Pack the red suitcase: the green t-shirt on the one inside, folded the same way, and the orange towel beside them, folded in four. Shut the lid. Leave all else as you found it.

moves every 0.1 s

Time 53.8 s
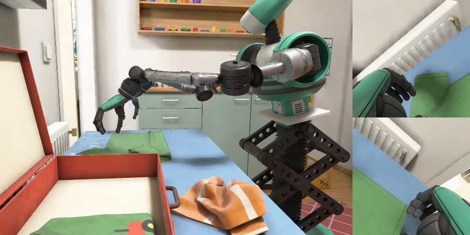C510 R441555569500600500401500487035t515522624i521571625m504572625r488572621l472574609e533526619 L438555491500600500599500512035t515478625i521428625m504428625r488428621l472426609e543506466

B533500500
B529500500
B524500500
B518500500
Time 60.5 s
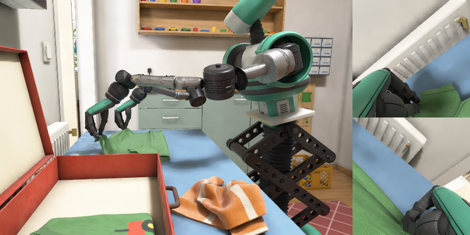C510 R436567569500600500401500487000t515540625i522549625m508551626r488547621l473549610e527534624 L430557490500600500599501513000t516459625i522446627m504450625r488453622l472451609e532509458

R504496501 L513490501
R504497500 L511492501
L507496501
hold
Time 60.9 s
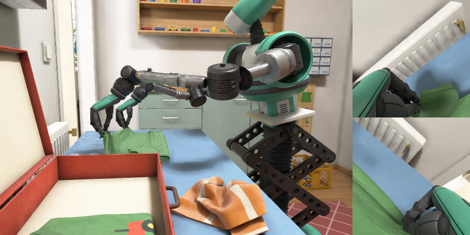C510 R438565570500600500401500487000t515540625i522549625m508551626r488547621l473549610e527535625 L434554491500600500599500512000t516459625i522446627m504450625r488453622l472451609e534508454

hold
hold
R500499500
hold
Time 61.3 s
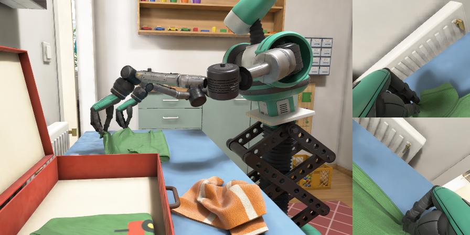C510 R438565570500600500401500487000t515540625i522549625m508551626r488547621l473549610e527535625 L434554491500600500599500512000t516459625i522446627m504450625r488453622l472451609e534508454

L500499500
R499498500 L499498501
hold
hold
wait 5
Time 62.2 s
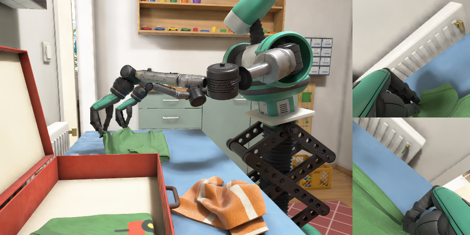C510 R437565570500600500401500487000t515540625i522549625m508551626r488547621l473549610e527534625 L434554491500600500599500512000t516459625i522446627m504450625r488453622l472451609e534508455

R502499500 L504497501
R503498501 L509494501
R504497501 L513492501
R505496501 L514492501
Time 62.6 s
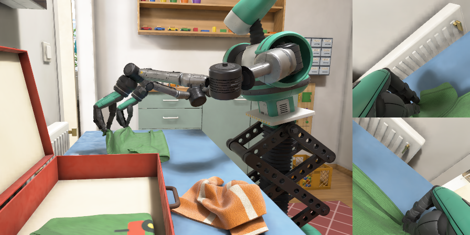C510 R438564570500600500401500487000t515540625i522549625m508551626r488547621l473549610e527534625 L437552492500600500599500512000t516459625i522446627m504450625r488453622l472451609e535508452

R506497500 L515493502
R506498501 L517494502
R507498500e502498506 L519495503
R507499501 L520497502
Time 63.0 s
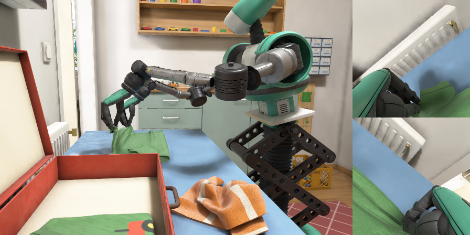C510 R441564570500600500401500487000t515540625i522549625m508551626r488547621l473549610e528535627 L444549493500600500599500512000t516459625i522446627m504450625r488453622l472451609e539508448

R508499501 L520499503e510498487
R508501501 L521502503
R508502501 L521505503
R508502501 L522508502
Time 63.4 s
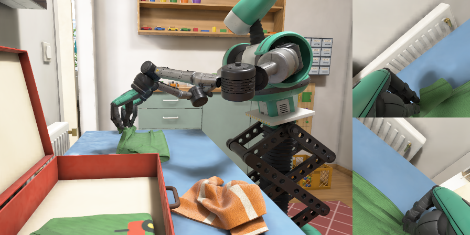C510 R444564570500600500401500487000t515540625i522549625m508551626r488547621l473549610e530535629 L452551494500600500599500512000t516459625i522446627m504450625r488453622l472451609e543508443

R509502502 L522511503
R509502501 L522512503
R508503501 L522512503
R507503501 L521511502
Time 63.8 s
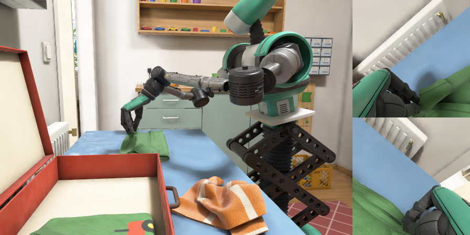C510 R447565571500600500401500487000t515540625i522549625m508551626r488547621l473549610e532536631 L461555495500600500599500512000t516459625i522446627m504450625r488453622l472451609e547510439

R507503501 L520510502
R507503501 L518510503
R507503501 L517509503
R506503501 L516509502
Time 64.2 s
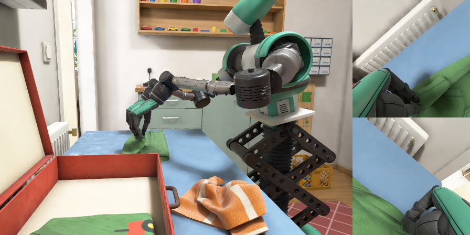C510 R450567571500600500401500487000t515540625i522549625m508551626r488547621l473549610e534537633 L468559496500600500599500512000t516459625i522446627m504450625r488453622l472451609e551512437

R505503500 L515508501e508499494
R505503500 L514508502
R504503501 L512506502
R504503501 L510507501
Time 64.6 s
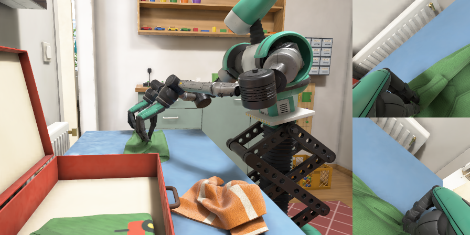C510 R452568571500600500401500487000t515540625i522549625m508551626r488547621l473549610e535538634 L474562496500600500599500512000t516459625i522446627m504450625r488453622l472451609e554512435

hold
L502502501
hold
hold
L501499500
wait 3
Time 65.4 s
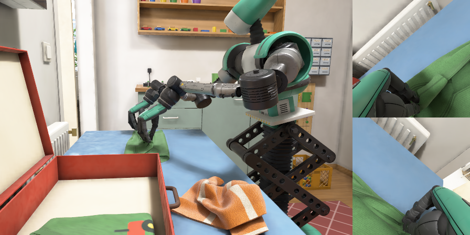C510 R452568571500600500401500487000t515540625i522549625m508551626r488547621l473549610e535538634 L475563496500600500599500512000t516459625i522446627m504450625r488453622l472451609e555513434

R498497500 L496496499
R496495500 L491492499
R494493499 L487489499
R493493499 L486489498
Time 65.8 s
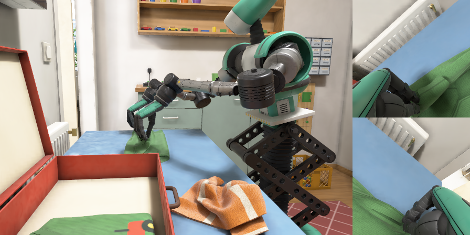C510 R450566571500600500401500487000t515540625i522549625m508551626r488547621l473549610e534537633 L471560496500600500599500512000t516459625i522446627m504450625r488453622l472451609e554512435

R492493499 L484488498
R492493499 L483487498
R491495498 L481487498
R489498499 L479488497
